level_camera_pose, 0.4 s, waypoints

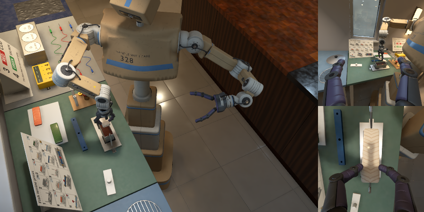R -272 1367 972, -10 98 17, 91 2 42, 36, tips 0 -27 145, 0 26 145. L 206 1079 863, -99 14 -10, -13 -19 97, 126, tips 0 75 146, 0 -74 147. Base. Camera 1528, 2 78 62, 100 -3 0
R432842493490598517591502542036t500500500i500500500 L551770466401514490487481597126t500500500i500500500 B500500500

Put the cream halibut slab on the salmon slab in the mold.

R432843493490598516591502542021t500522492i500468487 L552770466
